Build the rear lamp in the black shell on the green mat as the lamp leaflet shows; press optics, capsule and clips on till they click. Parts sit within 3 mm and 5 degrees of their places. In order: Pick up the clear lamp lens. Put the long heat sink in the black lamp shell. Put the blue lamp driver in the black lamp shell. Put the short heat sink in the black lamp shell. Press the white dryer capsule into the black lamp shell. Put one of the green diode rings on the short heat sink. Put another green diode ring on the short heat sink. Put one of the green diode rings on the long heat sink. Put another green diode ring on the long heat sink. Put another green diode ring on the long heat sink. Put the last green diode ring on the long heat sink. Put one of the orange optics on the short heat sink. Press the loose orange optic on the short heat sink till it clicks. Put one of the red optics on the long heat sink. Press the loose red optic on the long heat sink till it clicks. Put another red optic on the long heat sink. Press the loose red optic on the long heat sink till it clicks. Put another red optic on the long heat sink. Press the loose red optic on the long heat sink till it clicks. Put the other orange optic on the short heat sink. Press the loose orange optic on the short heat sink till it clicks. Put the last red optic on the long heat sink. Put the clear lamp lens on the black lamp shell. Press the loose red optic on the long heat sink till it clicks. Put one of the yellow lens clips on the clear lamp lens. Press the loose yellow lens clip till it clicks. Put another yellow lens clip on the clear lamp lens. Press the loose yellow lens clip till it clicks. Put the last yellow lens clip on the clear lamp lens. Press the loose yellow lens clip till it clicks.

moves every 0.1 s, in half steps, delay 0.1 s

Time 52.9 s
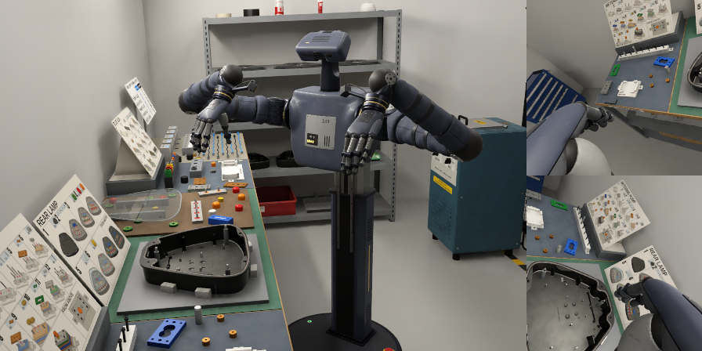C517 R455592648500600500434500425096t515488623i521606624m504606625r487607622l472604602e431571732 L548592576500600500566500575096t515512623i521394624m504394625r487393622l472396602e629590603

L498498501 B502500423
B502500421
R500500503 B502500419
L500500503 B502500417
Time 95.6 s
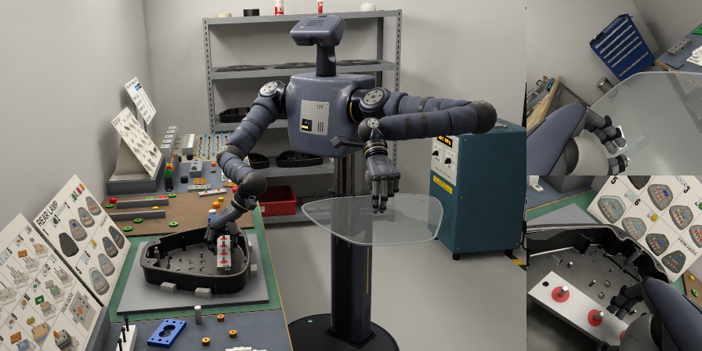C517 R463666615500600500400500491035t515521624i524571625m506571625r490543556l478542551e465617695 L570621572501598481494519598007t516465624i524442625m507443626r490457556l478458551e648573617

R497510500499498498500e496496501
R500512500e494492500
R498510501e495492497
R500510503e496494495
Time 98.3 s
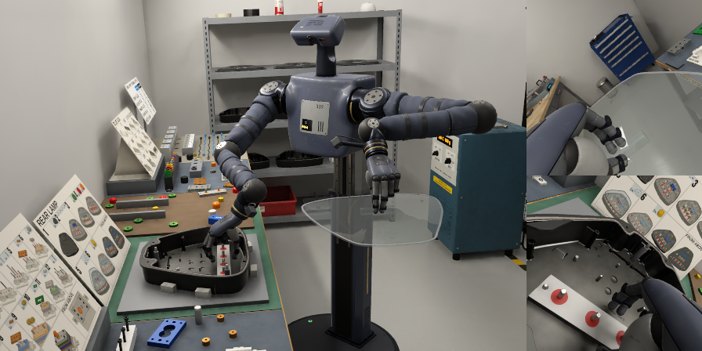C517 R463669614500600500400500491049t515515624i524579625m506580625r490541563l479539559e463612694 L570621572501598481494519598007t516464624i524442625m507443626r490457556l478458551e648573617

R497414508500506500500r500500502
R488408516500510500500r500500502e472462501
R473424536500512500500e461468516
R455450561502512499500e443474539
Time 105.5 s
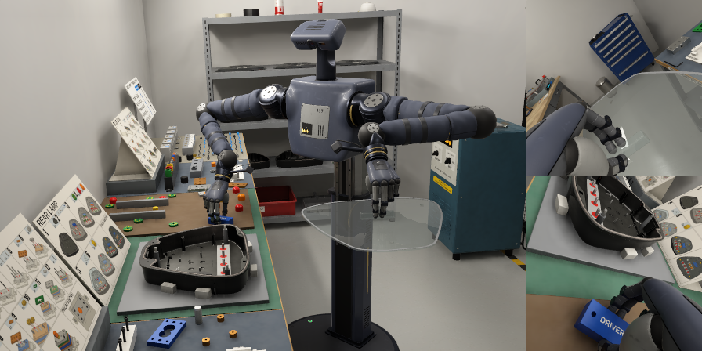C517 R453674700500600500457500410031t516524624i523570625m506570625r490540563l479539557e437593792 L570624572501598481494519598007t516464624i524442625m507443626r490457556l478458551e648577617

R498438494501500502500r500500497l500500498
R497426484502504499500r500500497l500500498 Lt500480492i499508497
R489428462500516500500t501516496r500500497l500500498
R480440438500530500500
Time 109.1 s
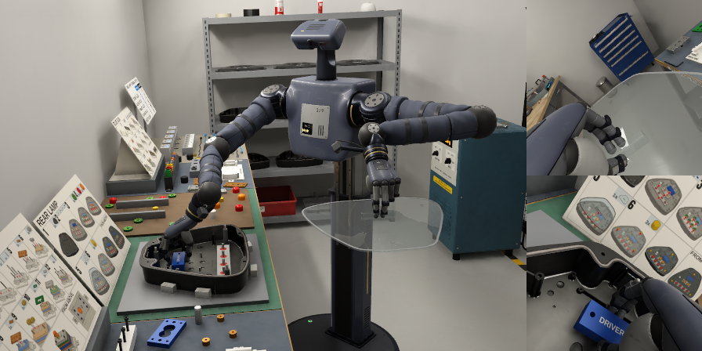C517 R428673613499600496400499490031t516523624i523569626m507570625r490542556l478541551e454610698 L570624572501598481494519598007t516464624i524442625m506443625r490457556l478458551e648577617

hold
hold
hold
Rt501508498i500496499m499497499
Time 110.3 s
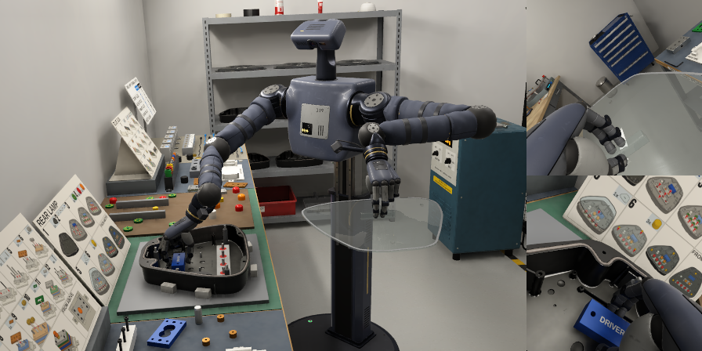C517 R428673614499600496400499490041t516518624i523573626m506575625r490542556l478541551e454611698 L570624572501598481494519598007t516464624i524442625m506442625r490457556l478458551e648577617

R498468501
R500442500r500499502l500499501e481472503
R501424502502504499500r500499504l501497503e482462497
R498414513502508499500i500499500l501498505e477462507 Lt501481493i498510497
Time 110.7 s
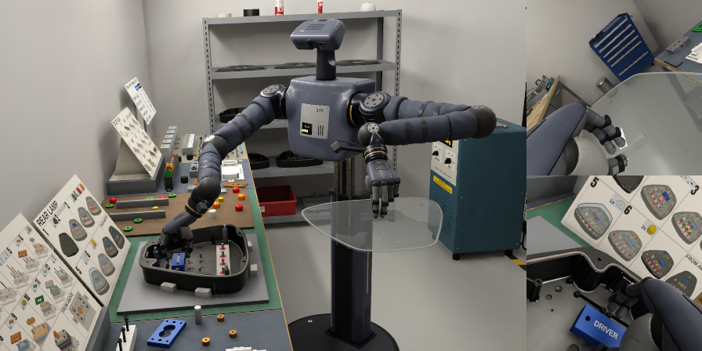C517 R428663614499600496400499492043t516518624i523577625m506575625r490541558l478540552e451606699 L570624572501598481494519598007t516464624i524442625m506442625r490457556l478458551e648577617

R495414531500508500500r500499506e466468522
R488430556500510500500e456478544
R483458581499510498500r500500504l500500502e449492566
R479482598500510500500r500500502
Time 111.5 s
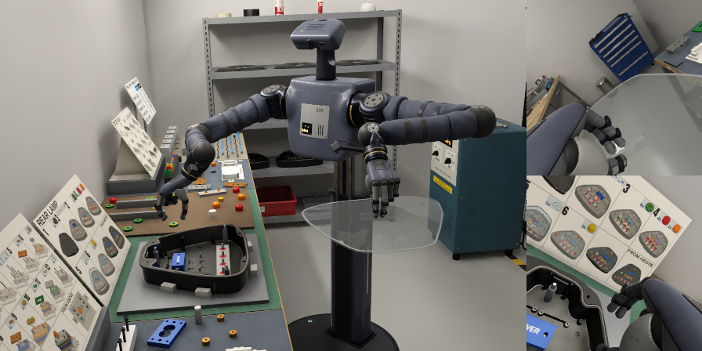C517 R421647646499600495400499506042t516518624i523576625m506575625r490540566l478539559e433603727 L570624572501598481494519598007t515464624i524442626m506442625r490457556l478458551e648577617

R478502603502510499500e475494590
R479502598500510500500
R481500588500510500500
R483500575502508499500
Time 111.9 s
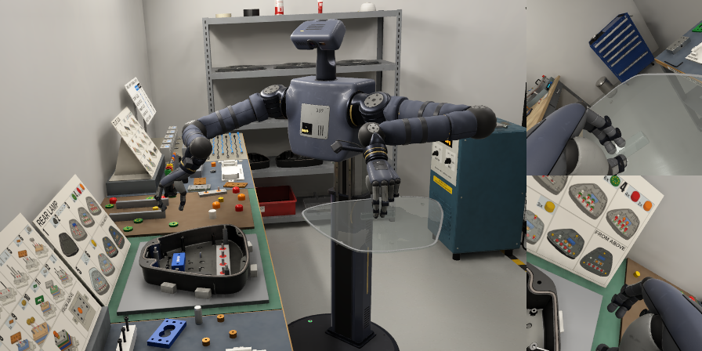C517 R416647667498600495401499513042t516518624i523576625m506575625r490540566l478539560e429602746 L570624572501598481494519598007t515464624i524442626m506442625r490457556l478458551e648577617

R487500559502506499500
R492500539
R497500518500502500500
hold
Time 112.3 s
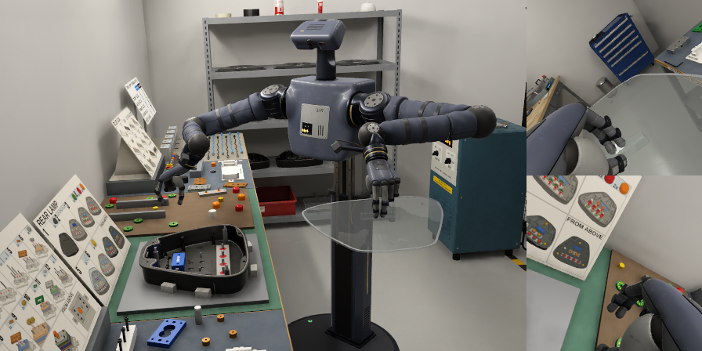C517 R414647676499600496401499516042t516518624i523576625m506575625r490540566l478539560e428601754 L570624572501598481494519598007t515464624i524442626m506442625r490457556l478458551e648577617

hold
hold
hold
B500500505
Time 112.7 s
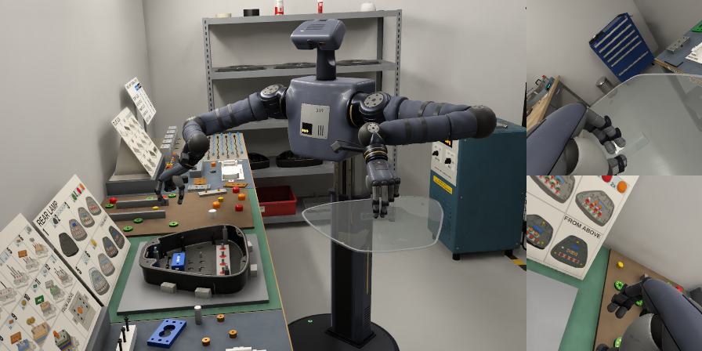C517 R415647676499600496401499516042t516518624i523576625m506575625r490540566l478539560e428602754 L570624572501598481494519598007t515464624i524442626m506442625r490457556l478458551e648577617

B500500518
R502500499 L501496502 B500500534
L506496500 B500500540
B500500531
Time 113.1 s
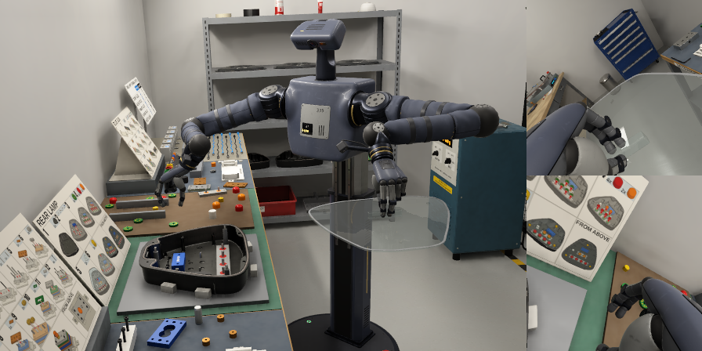C517 R419647664499600496400499508042t516518624i523576625m506575625r490540566l478539560e427602743 L582624573503598482486519597007t515464624i523442626m506442625r490457556l478458551e657577625

Rt499500500 L501498502
R494500505 L493496504t501481493i499510496m500509497
hold
hold
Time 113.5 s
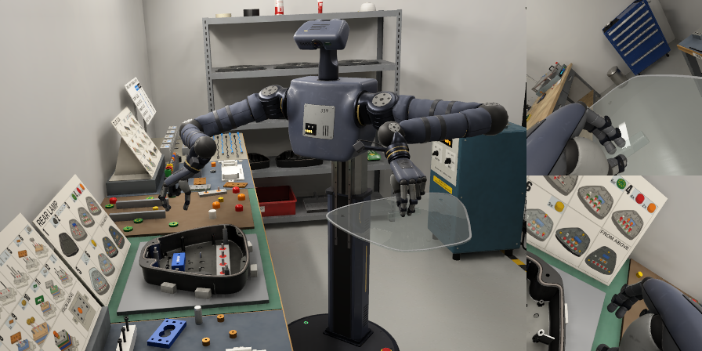C517 R421647660499600496400499506042t515518624i523576625m506575625r490540566l478539560e426602740 L586624574503598482484519597007t515464624i524442625m506442626r490457556l478458551e659577627

hold
R506498500 Lm499510494
hold
hold
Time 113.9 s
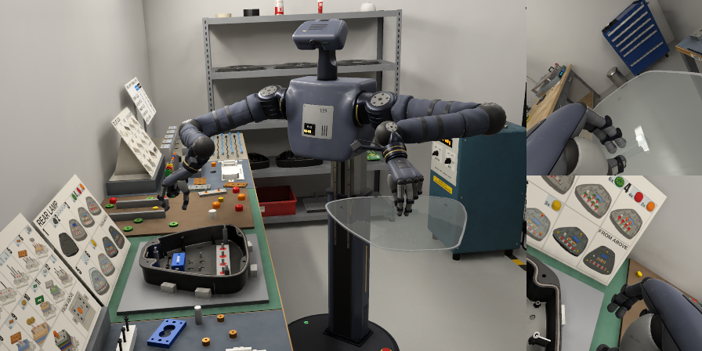C517 R421647661499600496400499506042t515518624i523576625m506575625r490540566l478539560e426602740 L586624574503598482484519597007t514464624i525443625m506442626r490457556l478458551e659577627

hold
R498500501
hold
L501496502
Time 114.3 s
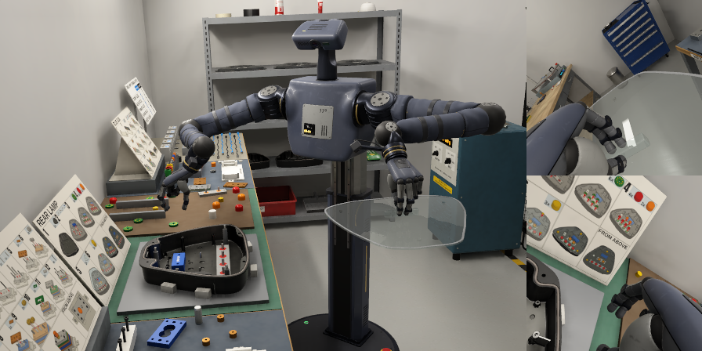C517 R420647661499600496400499506042t515518624i523576625m506575625r490540566l478539560e426602740 L585624574503598482484519597007t514465624i525443625m506442626r490457556l478458551e659577627

R501498502e499508498 Le501512502
Re496514498 L498494501t503480493e501522502
R498498501e496518498 L498494501e500528500
Re497520497 Le500530500
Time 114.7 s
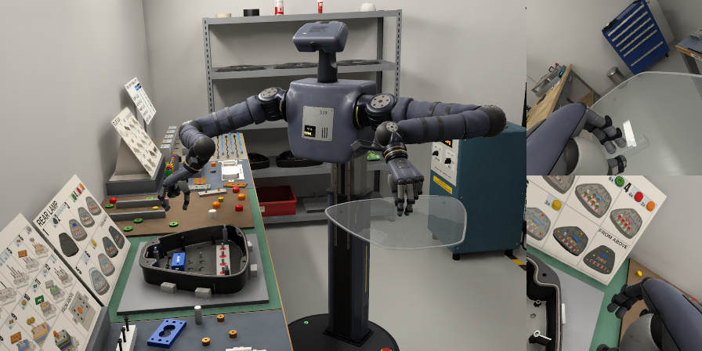C517 R421647661499600496400499506042t515518624i523576625m506575625r490540566l478539560e426604740 L585624574503598482484519597007t514465624i525443625m506442626r490457556l478458551e659581627

Re497524497 Le500536500
Re496524495 Le499540498
Re496524495 Le497540497
Re496524495 Le496538495
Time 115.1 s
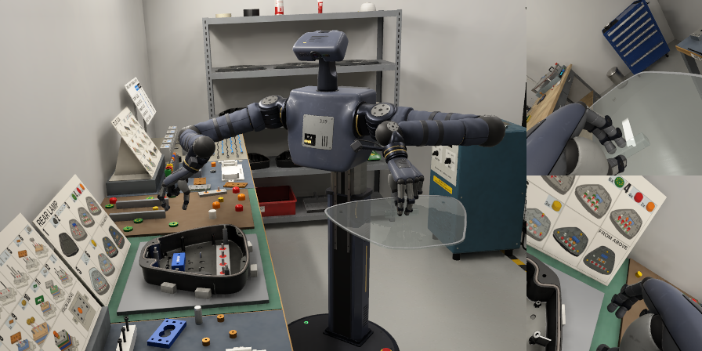C517 R421647661499600496400499506042t515518624i523576625m506575625r490540566l478539560e425609739 L586624574503598482484519597007t515464624i525443625m506442626r490457556l478458551e659589626

Re497522497 Le496536495
R501500502e499518496 Le496530495
Re499514496 L498498501e496524495
Lt504480492e497516497
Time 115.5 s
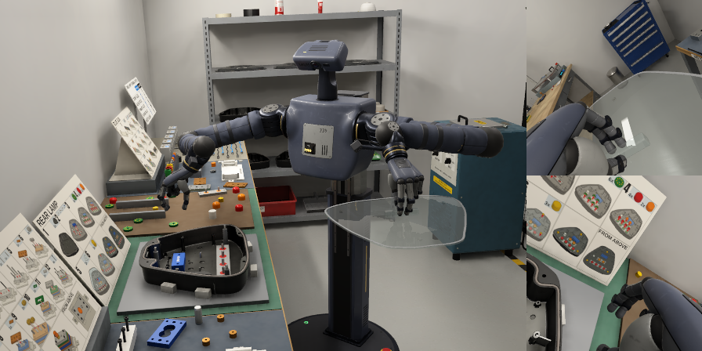C517 R421647661499600496400499506042t515518624i523576625m506575625r490540566l478539560e425613738 L586624574503598482484519597007t515464624i525443625m506442626r490457556l478458551e658595625

R498502501
hold
L501496502
hold
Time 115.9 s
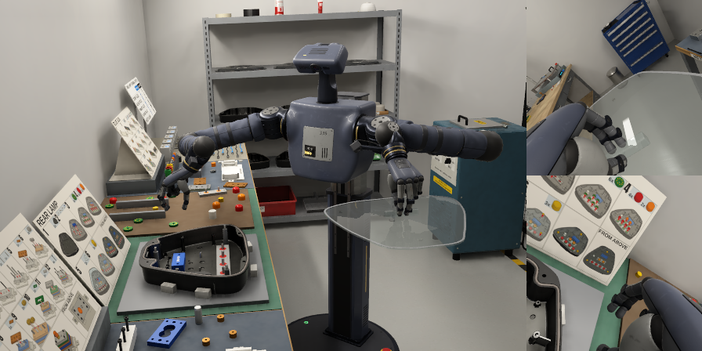C517 R421647661499600496400499506042t515518624i523576625m506575625r490540566l478539560e425614738 L585624574503598482484519597007t516464624i525442625m506442625r490457556l478458551e658596625

hold
R497500524500492500500t500497500i500502500m500503500
R492500546500482500500i500503500m500504500
R487500570500472500500m500503500
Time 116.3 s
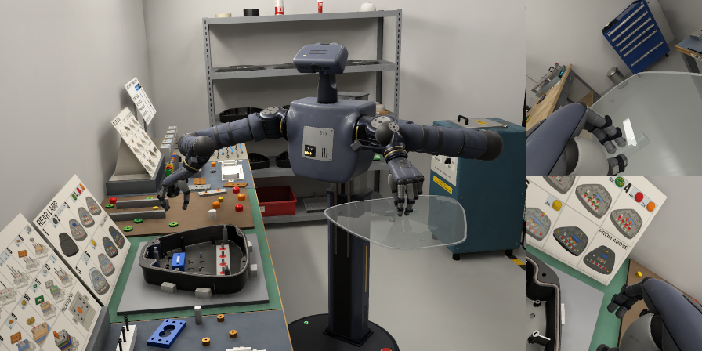C517 R420647664499600496400499502045t515517624i523577625m506577625r490540566l478539560e424613745 L586624573503598482484518597007t516464624i525442625m506442625r490457556l478458551e658596625

R484500583500466500500
R482498589500464500500 Li497511496m500510496
R484500591502464499500
R485500590502464499500
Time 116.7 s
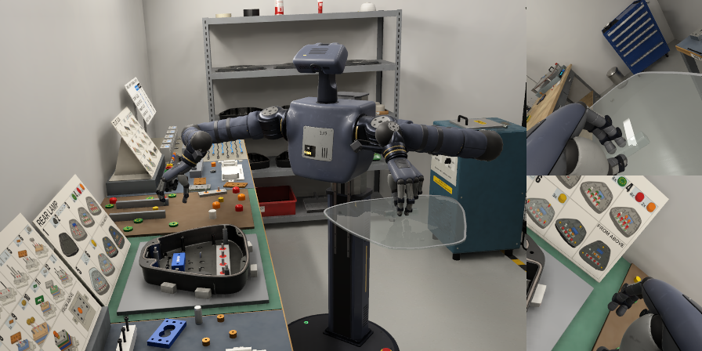C517 R416647681500600496403499477048t515515624i523578625m506579625r490540566l478539560e427607772 L586624574503598482484519597007t516464624i524442625m506442626r490457556l478458551e658596625

R482498589500464500500
R484498591500464500500
R484500591500464500500
R486500591500462500500e584442597
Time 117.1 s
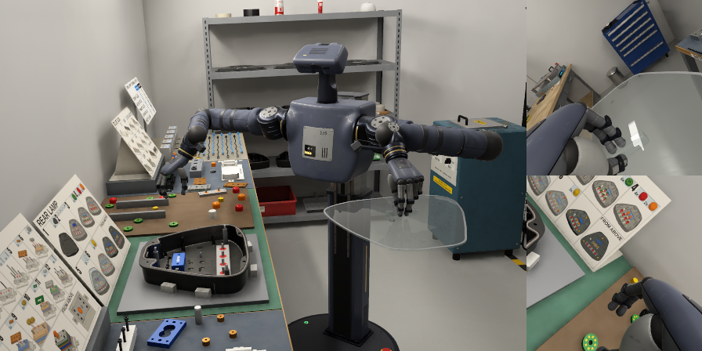C517 R413647701501600497413499452048t515515624i523578625m506579625r490540566l478539560e441593798 L586624574503598482484519597007t516464624i524442625m506442626r490457556l478458551e658596625

R489500591500462500500e586446581
R495500592500464500500
R503502592500464500500
R514500589500462500500
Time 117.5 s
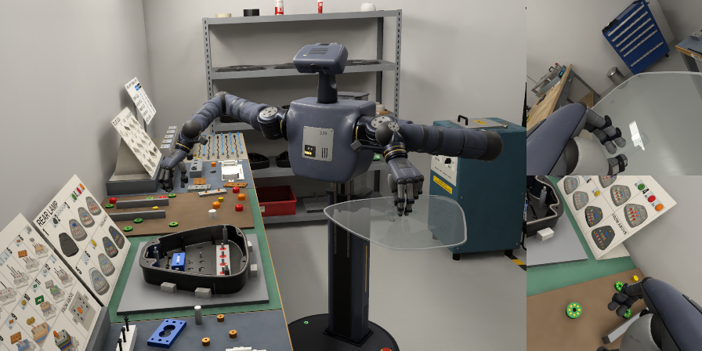C517 R411648720502600498429500430048t515515624i523578625m506579625r490540566l478539560e459581813 L586624574503598482484519597007t516464624i524442625m506442626r490457556l478458551e658596625

R522500587501462502500e581476541
R529502586501462502500e579500540
R535502586500462500500e580516537
R538502584502462499500e574530534
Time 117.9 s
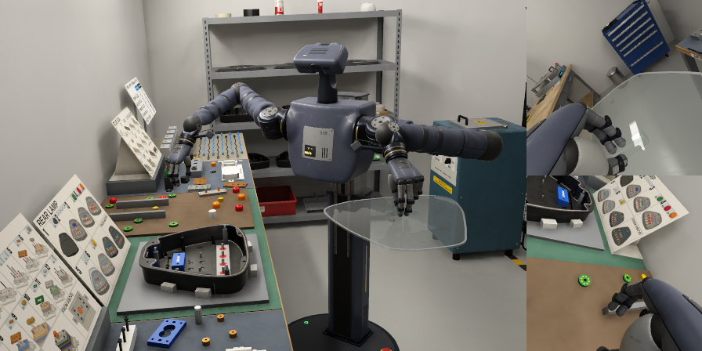C517 R416648739501600499451499413048t515515624i523578625m506579625r490540566l478539560e477580822 L586624574503598482484519597007t516464624i524442625m506442626r490457556l478458551e658596625

R540502582500462500500
R537502582500460500500
R538502584503460500500
R538502584503462500500
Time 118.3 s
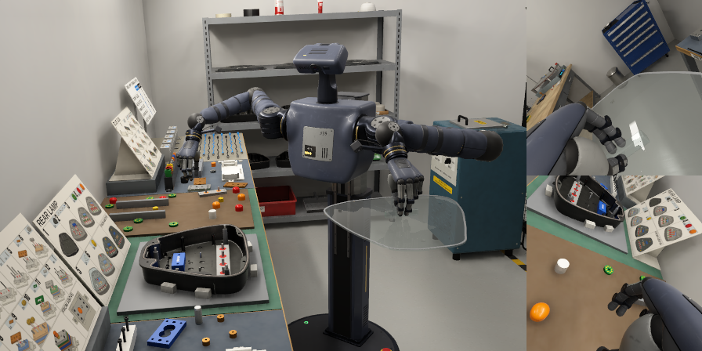C517 R426648759501600499480499402048t515515624i523578625m506579625r490540566l478539560e492588827 L586624574503598482484519597007t516464624i524442625m506442626r490457556l478458551e658596625

R536504585502462499500
R536508585502462499500 Lt502481493m499510495
R535514580503462500500
R531532569503462500500
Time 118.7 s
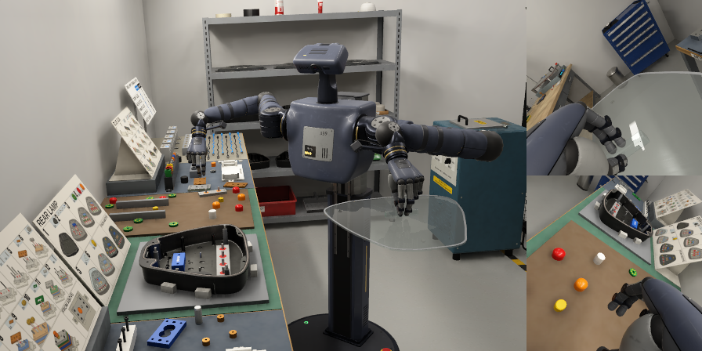C517 R434650777500600499507499400048t515515624i523578625m506579625r490540566l478539560e501592829 L586624574503598482484519597007t516464624i524442625m506442626r490457556l478458551e658596625

R523550557503464500500
R513554536502470499500
R504546517502478499500
R500528506
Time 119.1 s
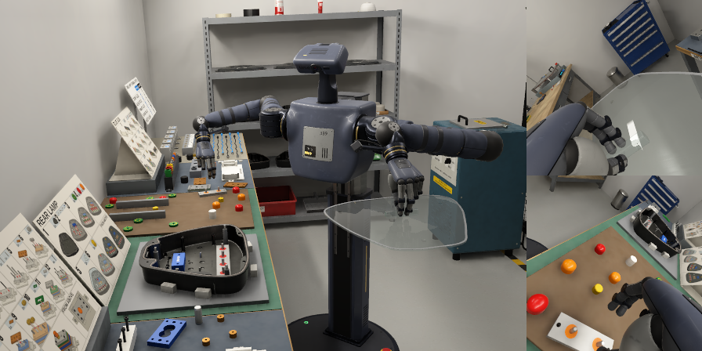C517 R437659785500600499527499404048t515515624i523578625m506579625r490540566l478539560e499596829 L586624574503598482484519597007t516464624i524442625m506442626r490457556l478458551e658596625

hold
hold
hold
R500520500
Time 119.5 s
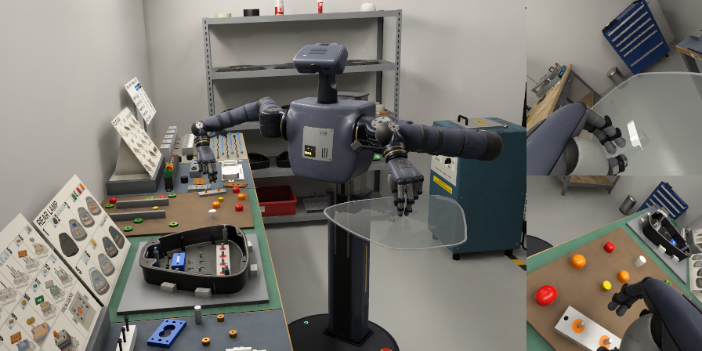C517 R437661785500600500530500404048t515515624i523578625m506579625r490540566l478539560e499596829 L586624574503598482484519597007t516464624i524442625m506442626r490457556l478458551e658596625

R502542499500498500500
R501554502
R501554502
R500546500
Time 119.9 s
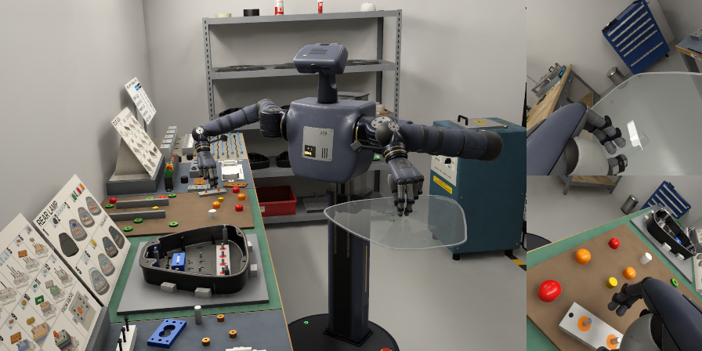C517 R437672785501600500530500405048t515515624i523578625m506579625r490540566l478539560e497600829 L586624574503598482484519597007t516464624i524442625m506442626r490457556l478458551e658596625

R500534500
R500518500
hold
hold
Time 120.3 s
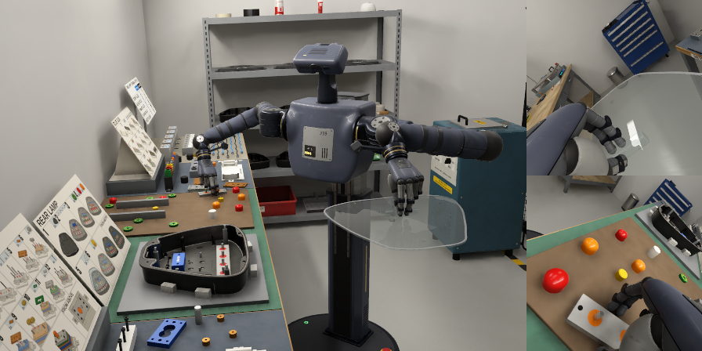C517 R437676785500600500530500405048t515515624i523578625m506579625r490540566l478539560e496602828 L586624574503598482484519597007t516464624i524442625m506442626r490457556l478458551e658596625

hold
Rt500506500i500495500m500495500
hold
Ri500495500m500495500
Rt500504500i500495500m500495500
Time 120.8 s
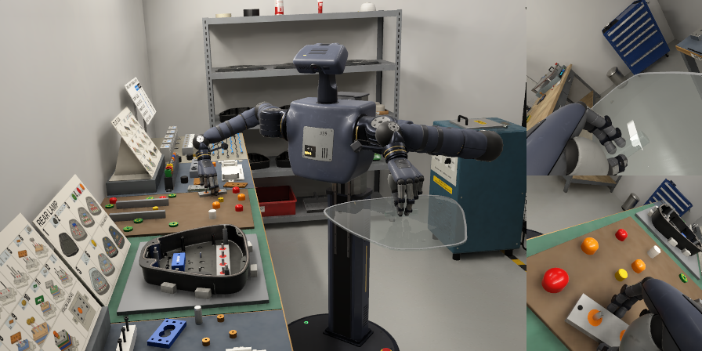C517 R437676785500600500530500405039t515520624i523573626m506574625r490540566l478539560e496602828 L586624574503598482484519597007t516464624i524442625m506442626r490457556l478458551e658596625

Rt500499500i500495500m500495500
Rt501503500i500499500m500499500
Rt501511498i500497499m500497499r500500498l501500498 Lt501481493
Rt502519496i499494498m500495498r500500497
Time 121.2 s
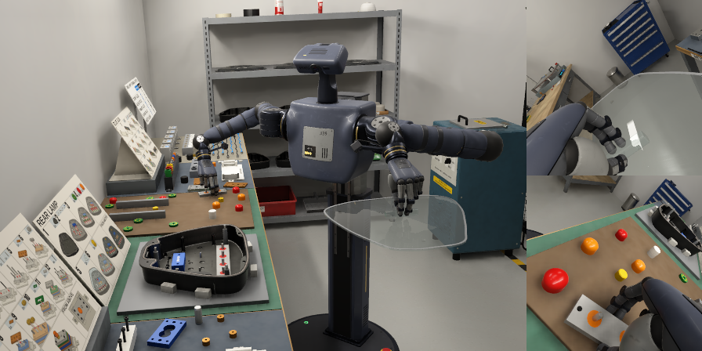C517 R437676785500600500530500405037t515520625i524572626m507572625r490540566l479539559e496602828 L586624574503598482484519597007t516464624i524442625m506442626r490457556l478458551e658596625

R500488503t502519495i499492498m499493497r500500497l501500497
R500468500t501519496i499490498m499490497r500500497
R500444494i499489498r500500497l501500497
R501426486500502500500r500500497
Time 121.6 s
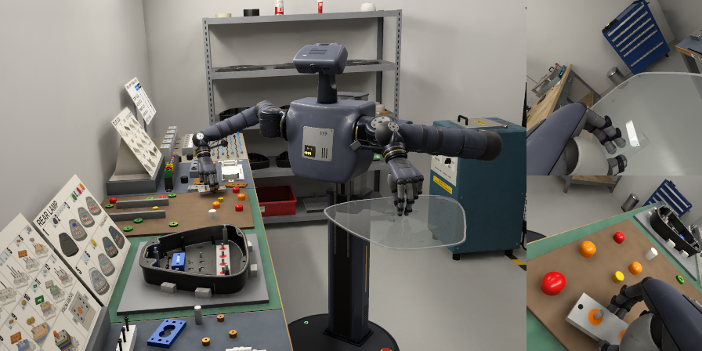C517 R437670785500600500530500405035t515522624i523572625m506572625r490540562l479539556e497599829 L586624574503598482484519597007t515464624i524443625m506442626r490457556l478458551e658596625

R502422466r500500497l500500498
R503432436m500492497r500500497l500500498
R502452411
R503474397i499491498r500501498l500501498
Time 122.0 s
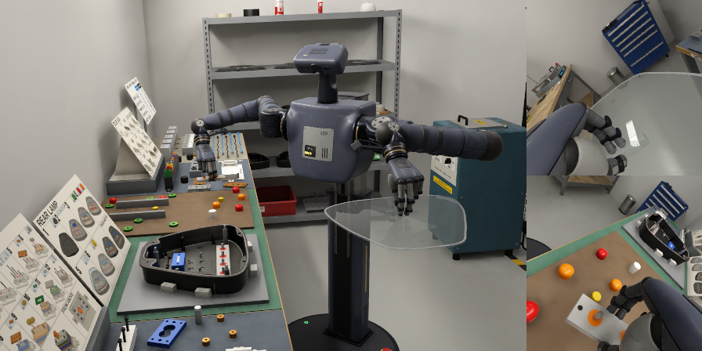C517 R438655769500600501530501405035t515521624i523571625m506571625r491540558l479539553e496594828 L586624574503598482484519597007t515464624i524443625m506442626r490457556l478458551e658596625

R502488392
R503496391e436506487
R503500391r499501499l500501499
R503498391
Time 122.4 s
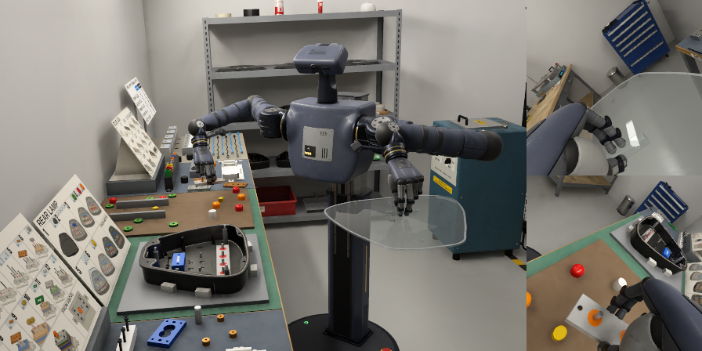C517 R439654748500600501530501405035t515522624i523571625m506572625r490541557l479540552e482594826 L586624574503598482484519597007t515464624i524443625m506442626r490457556l478458551e658597625

R503498391
R505500390r500502499l500501500
R505500390
R505500393
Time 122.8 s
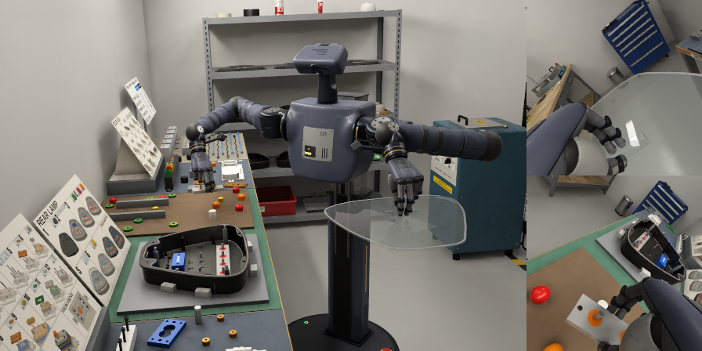C517 R440654721500600501530501405035t515522624i523571625m506572625r490543556l478542551e462593817 L586624574503598482484519597007t515464624i524443625m506442626r490457556l478458551e658597625

R504498404498510501500
R503498421498524501500
R502498435498534501500
R503498442500538500500
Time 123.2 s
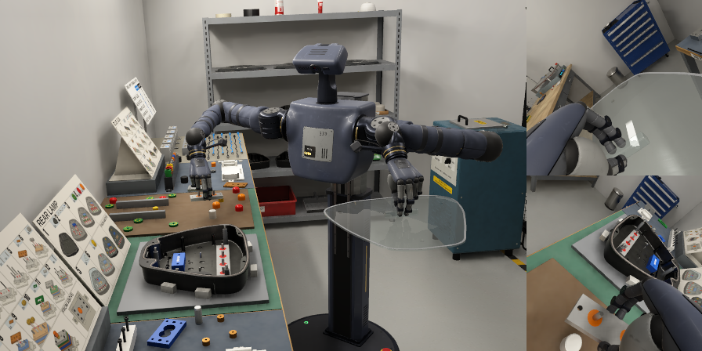C517 R441654706500600501515501401035t515522624i523571625m506572625r490543556l478542551e448595806 L586624574503598482484519597007t515464624i524443625m506442626r490457556l478458551e658597625

R503498439500540500500
R502500438498540501500
R502500438498538501500
R502498438500538500500
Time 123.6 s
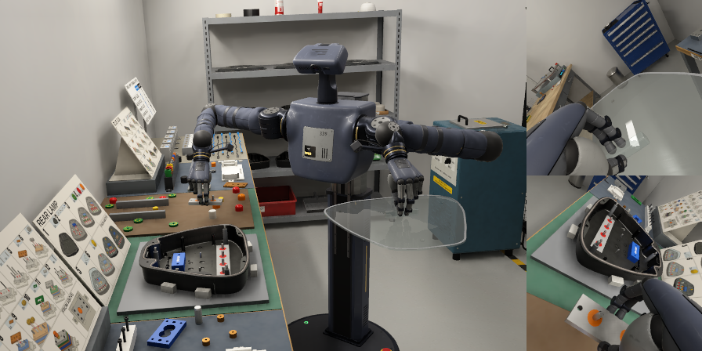C517 R441655691500600501484501401035t515522624i523571625m506572625r490543556l478542551e439597796 L586624574503598482484519597007t515464624i524443625m506442626r490457556l478458551e658597625

R503496439499538498500
R502496438497540500500
R502498438498540501500e458514415
R504500438500538500500e461508407
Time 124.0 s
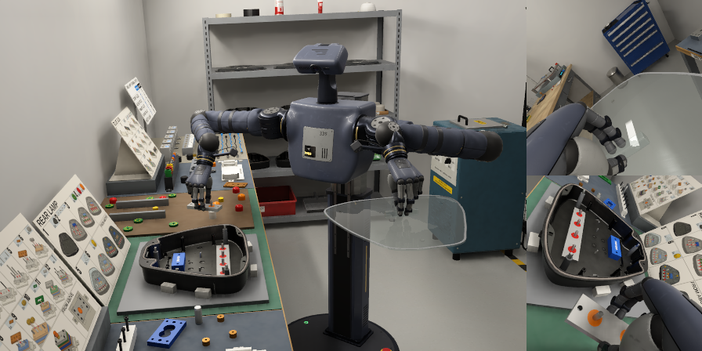C517 R442654679500600500459500409035t515522624i523571625m506572625r490543556l478542551e429601779 L586624574503598482484519597007t515464624i524443625m506442626r490457556l478458551e658597625

R503498439500538500500
R502498438500538500500
R503498436500538500500
R504500438500538500500
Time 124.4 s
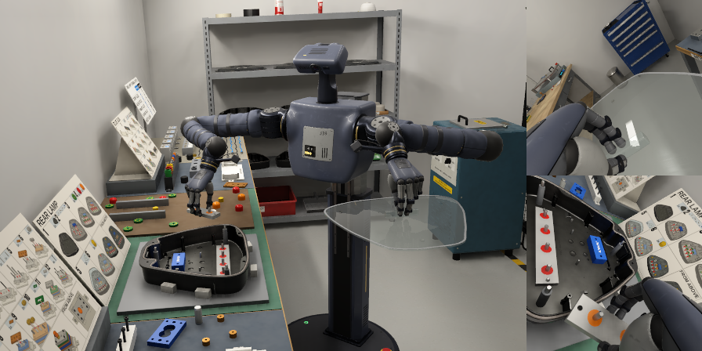C517 R443654665501600500435501424035t515522624i523571625m506572625r490543556l478542551e424604757 L586624574503598482484519597007t515464624i524443625m506442626r490457556l478458551e658596625

R503498439498538501500
R503498439498538501500
R503498439500536500500
R503498439500536500500e512502404
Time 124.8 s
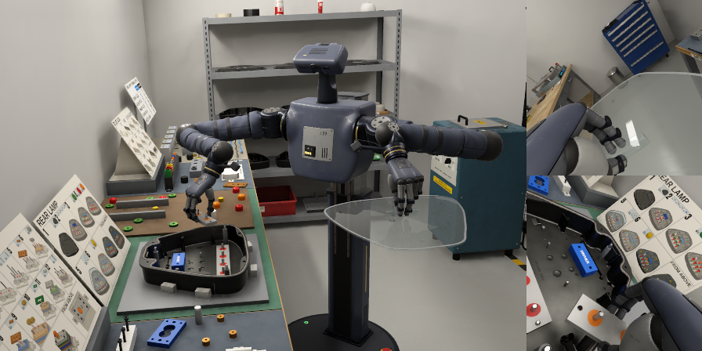C517 R443654649501600500415501447035t515522624i523571625m506572625r490543556l478542551e424606736 L586624574503598482484519597007t515464624i524443625m506442626r490457556l478458551e658596625

R503498439501538502500e518500405
R504498438501538502500e524502408
R503498436500536500500
R502498438498536501500
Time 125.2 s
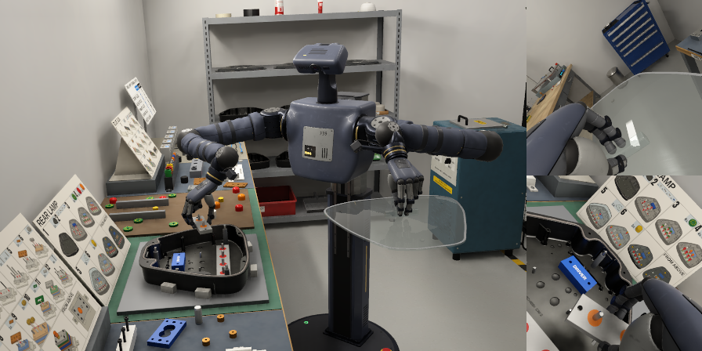C517 R444654637501600500405501470035t515522624i523571625m506572625r490543556l478542551e429607716 L586624574503598482484519597007t515464624i524443625m506442626r490457556l478458551e658596625

R502502435498534501500
R504508428498528501500
R504520425500518500500
R504536431
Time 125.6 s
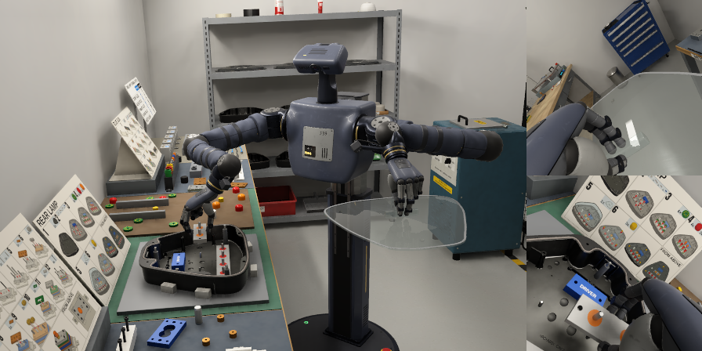C517 R445656622500600500400500490035t515522624i523571625m506572625r490543556l478542551e439609699 L586624574503598482484519597007t515464624i524443625m506442626r490457556l478458551e658596625

R502546451
R500546476e518516481 Lt503481493
R499534493e508510493
hold
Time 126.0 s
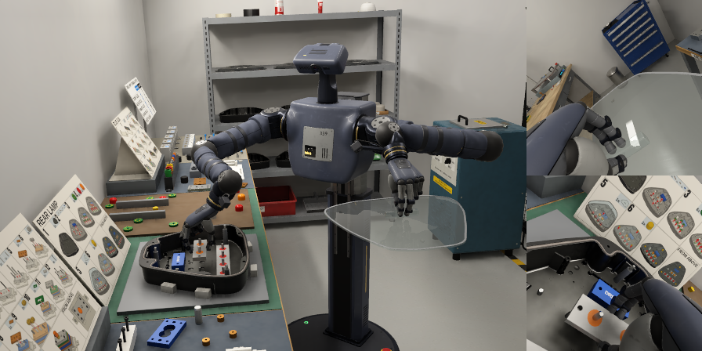C517 R445666614500600500400500491035t515522624i523571625m506572625r490543556l478542551e444612693 L586624574503598482484519597007t515465624i524443625m506442626r490457556l478458551e658596625

R498502501
hold
hold
R498504501497500500500
R497512500496500501500
